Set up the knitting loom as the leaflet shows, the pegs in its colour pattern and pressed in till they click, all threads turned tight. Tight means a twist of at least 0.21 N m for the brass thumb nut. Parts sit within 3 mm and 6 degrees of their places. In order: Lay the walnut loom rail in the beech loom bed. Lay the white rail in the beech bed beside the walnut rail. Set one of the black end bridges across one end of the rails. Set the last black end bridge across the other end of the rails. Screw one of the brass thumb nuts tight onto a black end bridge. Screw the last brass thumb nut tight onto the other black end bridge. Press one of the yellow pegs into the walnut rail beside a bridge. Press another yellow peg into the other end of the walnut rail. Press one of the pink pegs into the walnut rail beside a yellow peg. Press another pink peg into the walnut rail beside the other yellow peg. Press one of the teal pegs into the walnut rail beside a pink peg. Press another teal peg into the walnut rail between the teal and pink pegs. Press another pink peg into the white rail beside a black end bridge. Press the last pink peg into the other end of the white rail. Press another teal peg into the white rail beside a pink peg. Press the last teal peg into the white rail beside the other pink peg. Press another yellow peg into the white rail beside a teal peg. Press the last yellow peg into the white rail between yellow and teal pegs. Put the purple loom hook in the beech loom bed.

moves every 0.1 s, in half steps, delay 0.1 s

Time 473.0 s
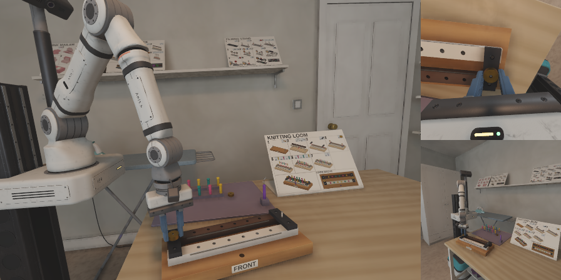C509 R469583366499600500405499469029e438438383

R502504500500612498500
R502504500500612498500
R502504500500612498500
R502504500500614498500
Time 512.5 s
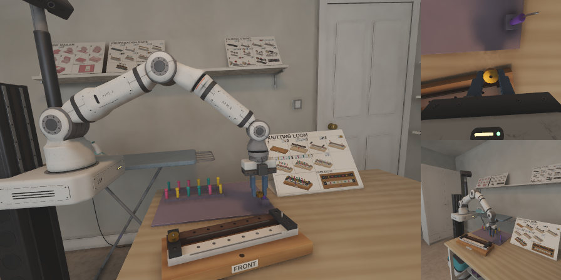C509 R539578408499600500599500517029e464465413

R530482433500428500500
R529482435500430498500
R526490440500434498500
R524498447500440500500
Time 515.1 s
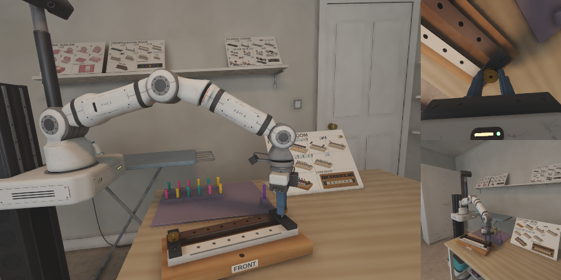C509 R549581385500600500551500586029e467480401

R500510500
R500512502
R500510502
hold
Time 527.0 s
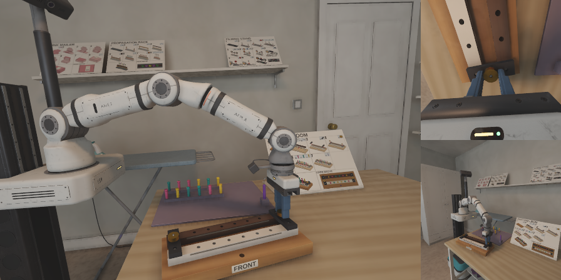C509 R549583385500600500489500599029e468482401

R500500500500500500510
R500500500500500500509
hold
hold
hold
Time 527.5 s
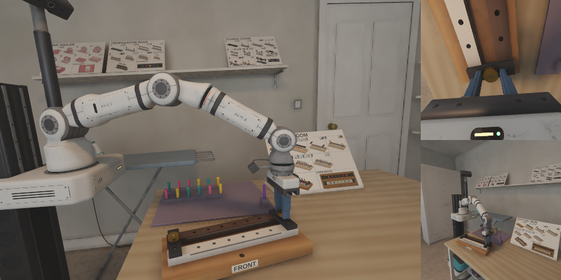C509 R549583385500600500489500599038e468482401

R500500500500482500500
R500500500498458500500
R500500500498428500500
R500500500500404500500
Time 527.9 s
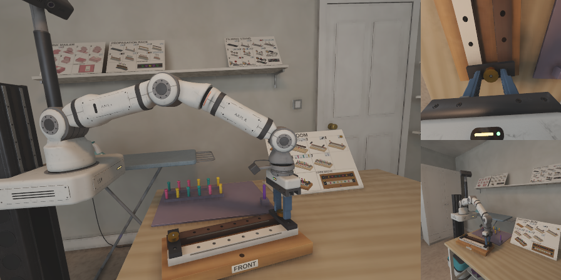C509 R549584385500600500475500597038e468483401

R500498498500392500500
R498498499500390500500
R498498500500390500500
R500500500500390500500
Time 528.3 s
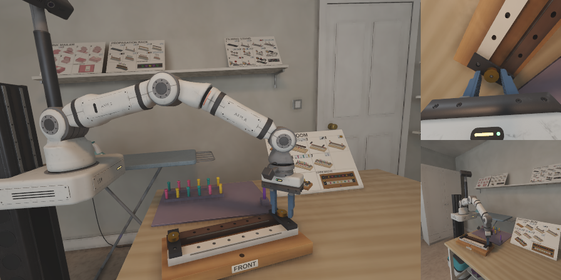C509 R549584385500600500416500555038e468482401

R500500500500388500500
R500500500500388500500
R500498500498390500500
R500498500498390500500
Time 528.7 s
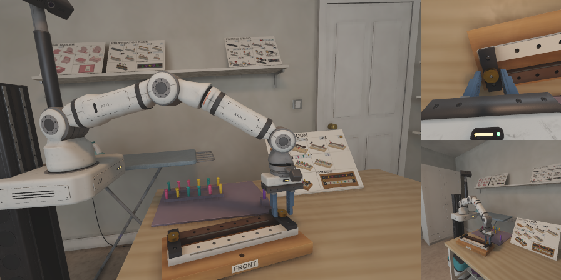C509 R549584385500600500403500478038e468482401

R500500500500390502500
R500500500500390502500
R498500500500388500500
R498498500500388500500
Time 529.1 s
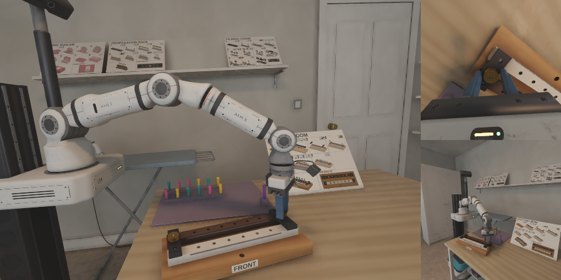C509 R549584385500600500448500415038e468483401

R498498500498390500500
R500500500498390500500
R500500502500390500500
R500500500500390500500
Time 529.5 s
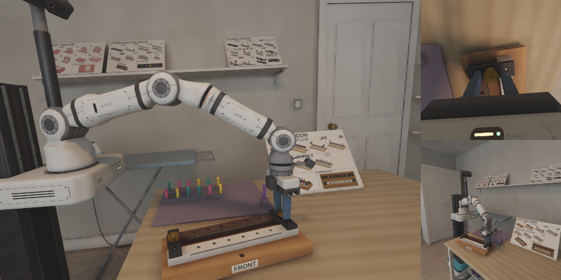C509 R549584385500600500525500403038e468482401

R500500498500388500500
R500500500498388500500
R500498500498390500500
R500498500500390500500
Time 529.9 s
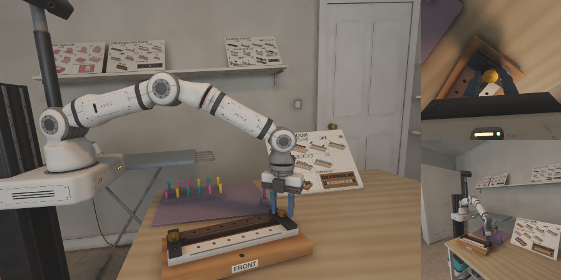C509 R549584385500600500587500451038e468482401

R500500498500390500500
R498500500500390500500
R499500502498406500500
R500498500500428500500
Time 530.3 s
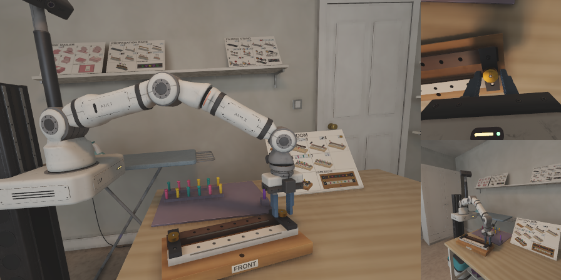C509 R549584385500600500596500528038e468482401

R500500500500458500500
R500500498500484500500
hold
hold
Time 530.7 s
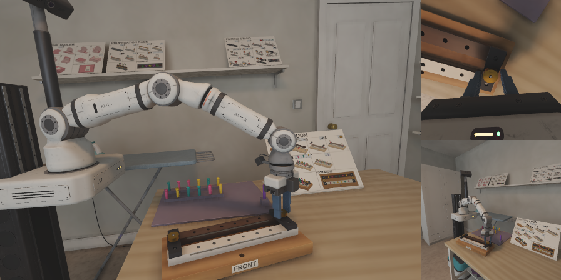C509 R549584385500600500580500560038e468482401

R500498500500500500462
hold
hold
hold
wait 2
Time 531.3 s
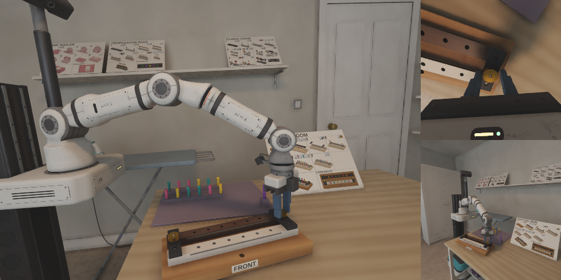C509 R549583385500600500580500560032e468482401

hold
hold
R500500500500502500500
R500500500500520500500
R500500500500542500500
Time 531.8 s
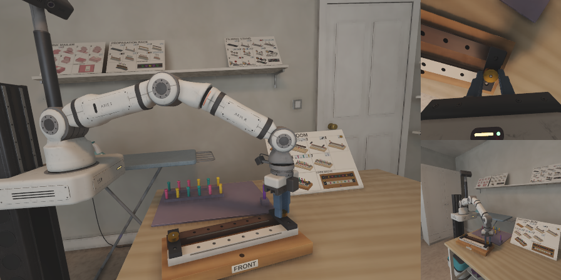C509 R549583385500600500581500558029e468482401

R500500500500572500500
R500500500500594500500
R500500500500606498500
R500500502500610498500
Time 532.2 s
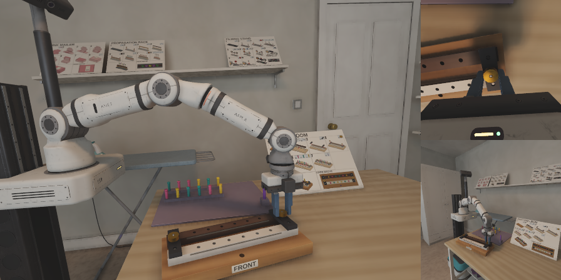C509 R549583385499600500600501506029e468483401

R500500502501612498500
R500500502501612498500
R502500501501612498500
R502500501500610498500
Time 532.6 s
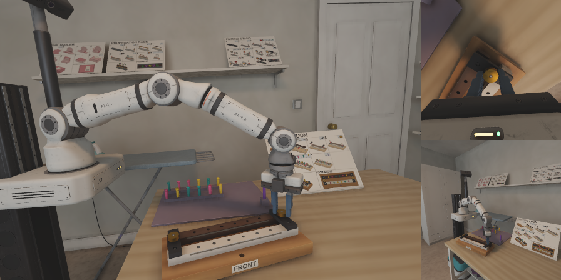C509 R549584385499600500574500432029e468482401

R502500500500610498500
R502500500500610498500
R502500500500612498500
R502500500500612498500
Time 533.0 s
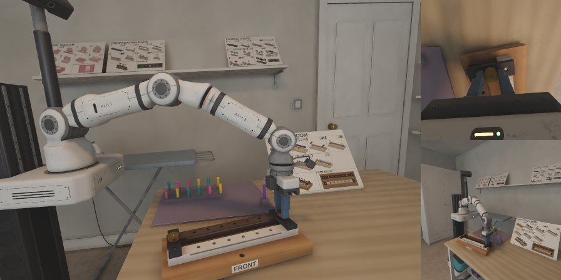C509 R549584385499600500503500400029e468483401

R502500500500610498500
R502500500500610498500
R502500500500612498500
R502500500500612498500
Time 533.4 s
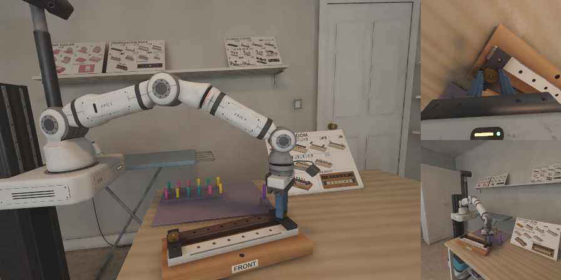C509 R549584385500600500430500429029e468482401

R502500500500610498500
R502500500500610498500
R502502500500612498500
R502502500500612498500
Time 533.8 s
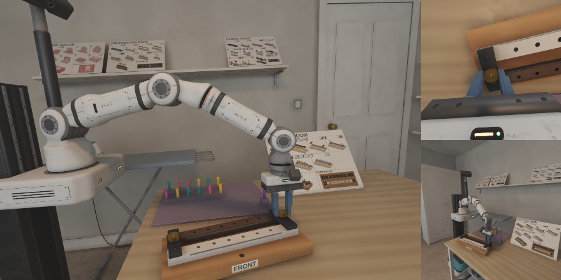C509 R549584385499600500400499501029e468482401

R502502500500610498500
R500502500500610498500
R500502500500612498500
R500502500500610498500
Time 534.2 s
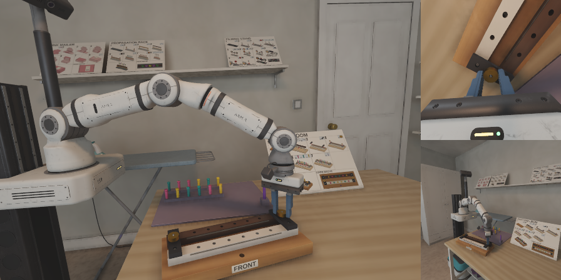C509 R549584385499600500431499573029e468483401

R500502500500594498500
R500502500500572498500
R500502500500542498500
hold
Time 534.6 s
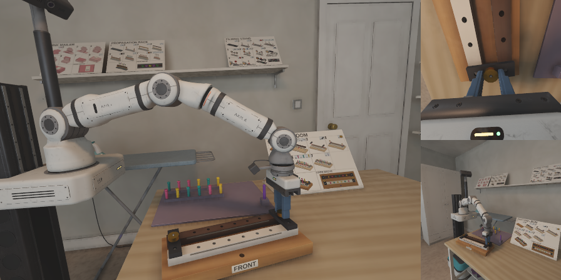C509 R549584385500600500486500599029e468483401

hold
R500500500498500500510
R500500500498500500509
hold
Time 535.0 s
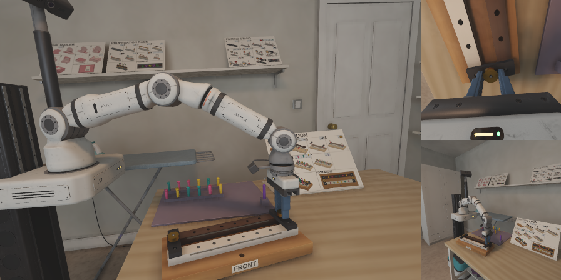C509 R549584385499600500489500599033e468483401

R500500500
R500500500500498500500
R500500500500480500500
R500500498500458500500
R500498498500428500500
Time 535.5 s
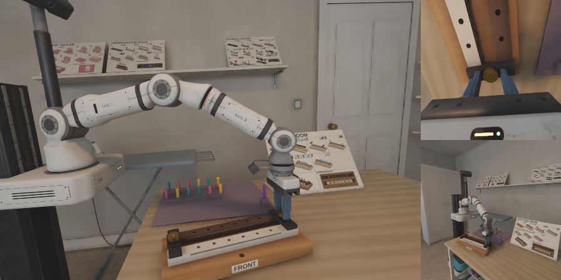C509 R549584385500600500484500599038e468483401

R500498500500404500500
R500498500500392500500
R498500500500390500500
R498500500500390500500
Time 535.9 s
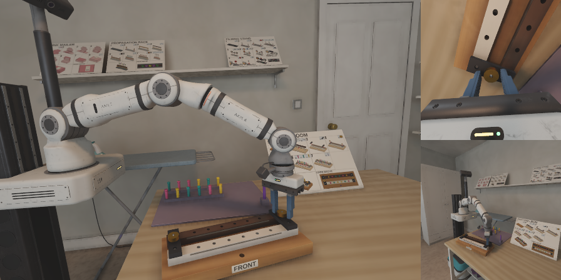C509 R549584385500600500429500570038e468483401

R500500500500390500500
R500498500500390500500
R500500500498390500500
R500498500498388500500
